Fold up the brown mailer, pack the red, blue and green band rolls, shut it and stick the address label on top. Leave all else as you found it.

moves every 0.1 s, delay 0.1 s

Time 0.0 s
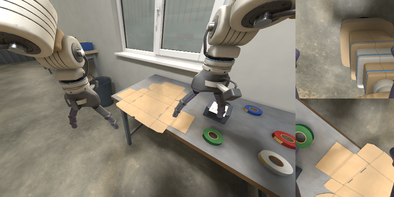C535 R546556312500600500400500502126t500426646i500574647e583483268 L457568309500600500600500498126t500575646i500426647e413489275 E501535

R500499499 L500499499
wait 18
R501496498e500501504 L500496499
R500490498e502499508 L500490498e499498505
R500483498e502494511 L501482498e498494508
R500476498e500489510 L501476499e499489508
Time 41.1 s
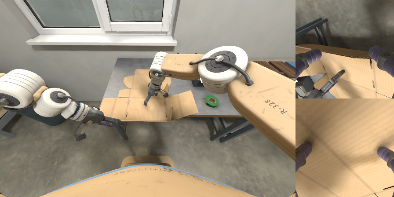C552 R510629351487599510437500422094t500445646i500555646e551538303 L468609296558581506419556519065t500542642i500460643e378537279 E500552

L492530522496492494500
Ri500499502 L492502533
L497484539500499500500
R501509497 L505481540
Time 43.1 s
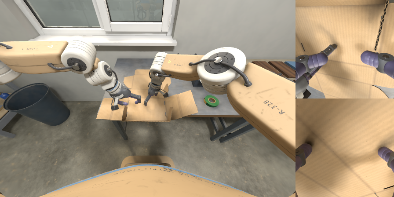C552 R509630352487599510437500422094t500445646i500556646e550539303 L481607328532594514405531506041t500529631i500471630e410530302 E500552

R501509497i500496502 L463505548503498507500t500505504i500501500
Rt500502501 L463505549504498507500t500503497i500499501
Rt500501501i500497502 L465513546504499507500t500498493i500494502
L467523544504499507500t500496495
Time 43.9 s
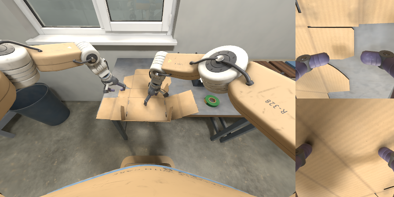C552 R510628351487599511437500422094t500445646i500556645e550538303 L453624364513597522401512504039t500528630i500472630e419536304 E500552

L500501500
Ri500498502
hold
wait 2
L502499499
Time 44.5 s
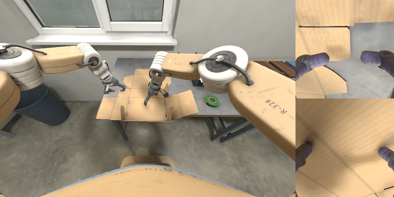C552 R510628351487599511437500422094t500445646i500556645e550538303 L453624364513597523401512504039t500528630i500472630e419537305 E500552

L503500500
hold
hold
hold
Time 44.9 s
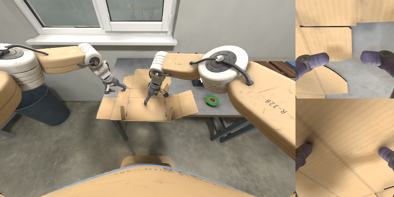C552 R510628351487599511437500422094t500445646i500556645e550538303 L454625365513597523401512504039t500528630i500472630e419537305 E500552

L502511499499501499500
L503522500498501499500
L504521500498501499500
L504511500
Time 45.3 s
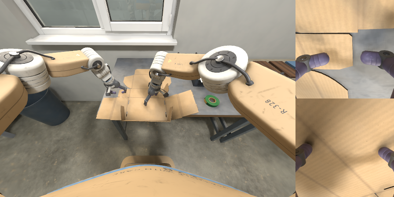C552 R510628351487599511437500422094t500445646i500556645e550538303 L454630365514597521401513505039t500528630i500472630e421540305 E500552

L506505499
L508501499
L511500498
L511500498t500500501
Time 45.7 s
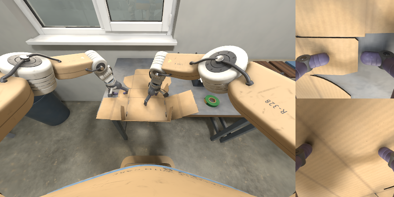C552 R510628352487599511437500422094t500445646i500556645e550538303 L457632365514597520401513505039t500528629i500472630e425542306 E500552

L507497498500500496500
L505493498500502492500t500498501
L502489498500503488500
L501486499500503486500t500495499
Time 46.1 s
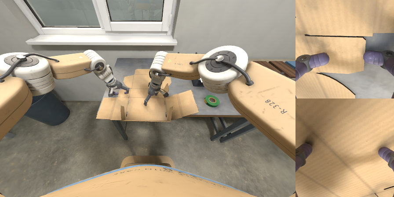C552 R510628351487599511437500422094t500445646i500556645e550538303 L459631365520596520402519506043t500532631i500472630e423542305 E500552

L502482499499503484500t500494499
L504478499500504483500t500494498e478495495
L510473499500504484500t500493498
L516470498500503487500t500493498
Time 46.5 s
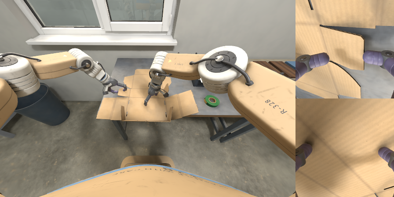C552 R510629352487599510437500422094t500445646i500556645e551538303 L459623365543588518410542510042t500531630i500472630e411541302 E500552

L526472498500502491500t500493499
L533477498
L539485497
L540493497t500500502
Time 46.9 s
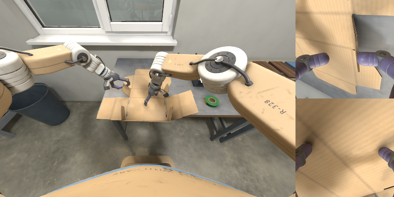C552 R510629352487599511437500422094t500445646i500556645e551538303 L471613365550585518413549512033t500522627i500472630e413538303 E500552

L539503497500500503500t500503503
L538510498500499506500t500504502
L535519498500498509500t500504502
L529524498501497510500
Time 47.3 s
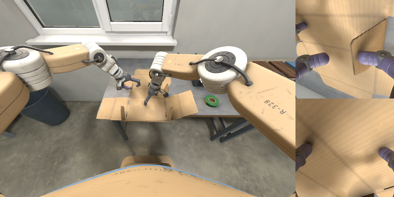C552 R510629352487599511437500422094t500445646i500556645e550538303 L485617364543588517410542510037t500526630i500472630e427539306 E500552

L523526499501498509500t500502501
L516520499500497506500t500502500
L505489500499491501500
L493457499499484497500
